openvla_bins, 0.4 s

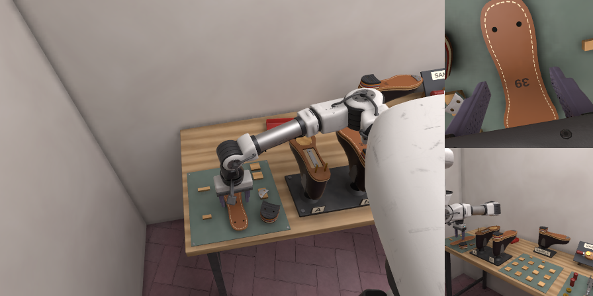R 41 173 889, 9 69 72, -98 19 -6, 70. Base. Camera 814, -9 -69 -72

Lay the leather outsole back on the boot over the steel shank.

130 137 136 128 127 127 162 128 128 128
